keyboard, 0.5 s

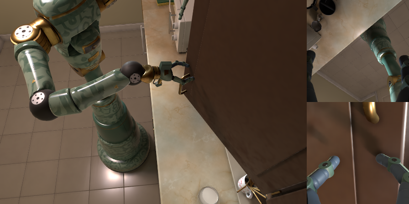R 90 537 410, 94 27 21, -22 1 98, 38, tips 0 -25 97, 0 24 96. L 109 524 676, 0 100 0, -64 0 -77, 83, tips 0 50 96, 0 -49 97. Camera 2064, -3 87 50, 100 3 0

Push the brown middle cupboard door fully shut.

R> d92 w43 e12 l5 L> d1 w1
